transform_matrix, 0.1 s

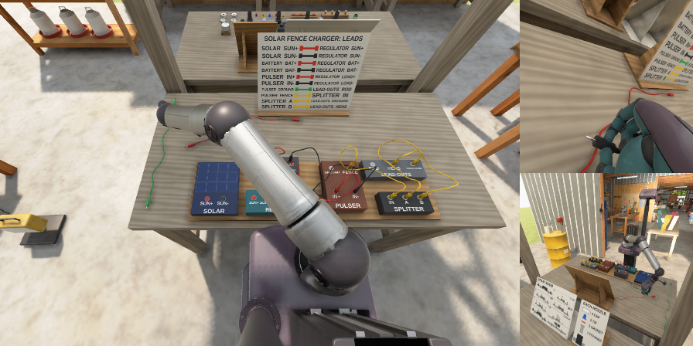R 606 390 894, 0 0 -100, 74 -68 0, 0, tips 16 35 106, 19 54 109, 6 45 62, -10 42 57, -22 41 51. Base. Head 0 62. Camera 7 156 1642, 47 0 -88, 0 -100 0
matrix: 0.677 0.736 0.002 0.606 0.736 -0.677 0.000 0.390 0.001 0.002 -1.000 0.894; gripper: 0.000; thumb: 0.016 0.035 0.106; index: 0.019 0.054 0.109; middle: 0.006 0.045 0.062; ring: -0.010 0.042 0.057; little: -0.022 0.041 0.051
base: 0.000 0.000 0.000
head: -0.001 1.081

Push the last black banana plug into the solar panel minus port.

matrix: 0.671 0.742 -0.008 0.598 0.742 -0.671 -0.010 0.387 -0.013 0.001 -1.000 0.896; thumb: 0.021 0.058 0.091; index: 0.025 0.030 0.088; ring: -0.010 0.043 0.056; little: -0.022 0.042 0.050
